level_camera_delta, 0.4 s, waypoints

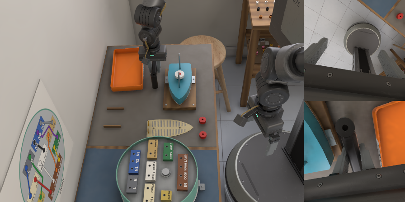R -94 1102 1051, 0 100 0, -100 0 7, 24. L 225 878 554, 0 100 0, -27 0 96, 110. Base. Camera 1930, -8 78 62, 100 10 0

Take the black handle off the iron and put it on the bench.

R501509500500500500514 L500500500 B500500500
